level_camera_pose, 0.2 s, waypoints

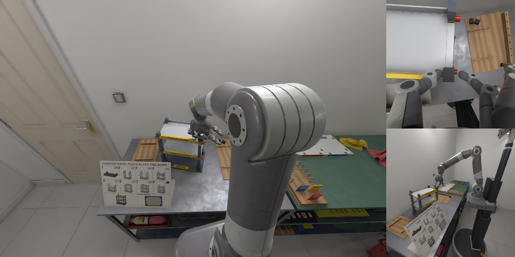R 48 552 592, 6 95 32, 98 0 -19, 37, tips 0 -32 176, 30 119 161, 0 29 178, -30 114 166. Base. Camera 905, 0 64 77, 100 0 0
R512638398506595532598500481037t500500500i500500500m500500500r500500500 B500500500

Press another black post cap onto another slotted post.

R512638398506595532598500481038i500504497r500505496
